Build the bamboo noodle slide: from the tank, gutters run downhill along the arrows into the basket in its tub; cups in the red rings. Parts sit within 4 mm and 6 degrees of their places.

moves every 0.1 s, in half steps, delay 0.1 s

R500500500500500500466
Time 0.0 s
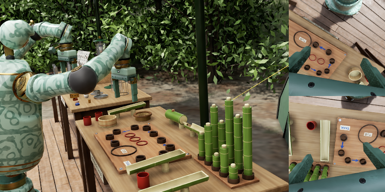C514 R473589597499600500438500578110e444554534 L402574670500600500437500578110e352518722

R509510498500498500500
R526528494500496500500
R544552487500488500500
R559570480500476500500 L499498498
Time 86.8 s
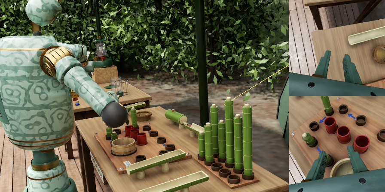C514 R466633655522570568595500470045e464585545 L405599772505588548600500491028e334536766

R599494413500542500500
R600498414499542498500
R597500417499542498500
R597502417500542500500
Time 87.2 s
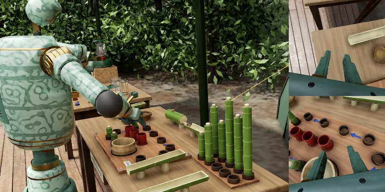C514 R487632636542569558581499442045e462573534 L405599772505588548600500491028e334536766

R600502414500542500500
R599504415500540500500
R598506418500540500500
R599510423500542500500
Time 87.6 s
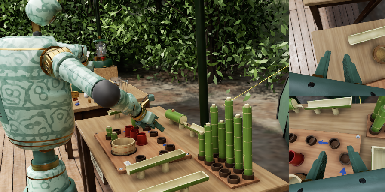C514 R509632618558569543560500420045e462564530 L405599772505588548600500491028e334536766

R603514430500540500500
R601522450499532498500
R588524474499524498500
R566524495500512500500
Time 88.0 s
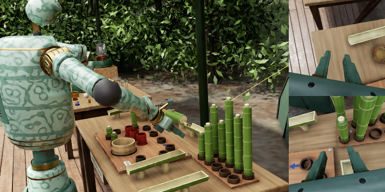C514 R533637605568569525535500406045e464569533 L405599772505588548600500491028e334536766

R541516505500504500500
R515508506
hold
R498500501
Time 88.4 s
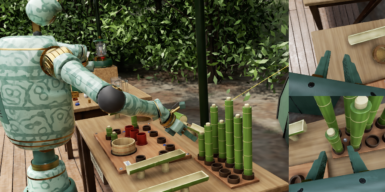C514 R538639605568569524533500406045e465573536 L405599772505588548600500491028e334536766

hold
R511506507
R531516516
R546522521
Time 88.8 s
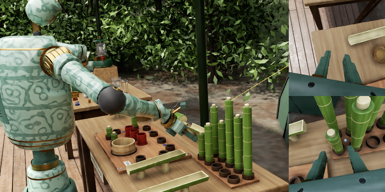C514 R542641607568569524533500406045e466575539 L405599772505588548600500491028e334536766

R551524520
R545520517
R534516513
R521510506499500498460
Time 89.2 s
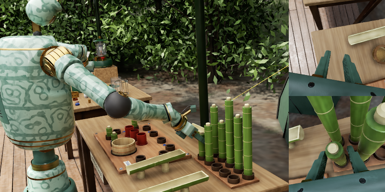C514 R551646611568569524534500406045e469581548 L405599772505588548600500491028e334536766

R507504502498500501460
R501500502500500500469
hold
R499490498
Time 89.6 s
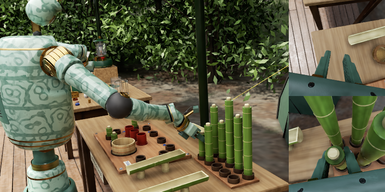C514 R553646611568569524534499406031e470582549 L405599772505588548600500491028e334536766

R499472498
R497450503
R492430509
R475422526
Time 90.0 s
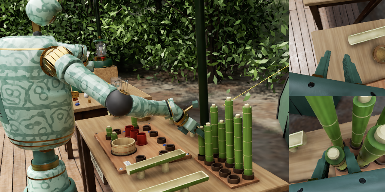C514 R552637612568569524533499406031e470577546 L405599772505588548600500491028e334536766

R453422550500498500500
R433434569500494500500e502502506
R418446583500492500500
R412460591500494500500
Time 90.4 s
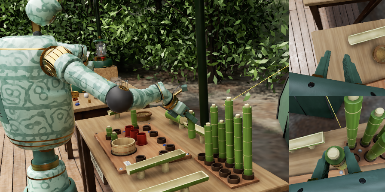C514 R538622626567569526537499407031e471576546 L405599772505588548600500491028e334536766

R411470593500494500500
R411476593500492500500
R408482592501492502500
R406484594501494502500
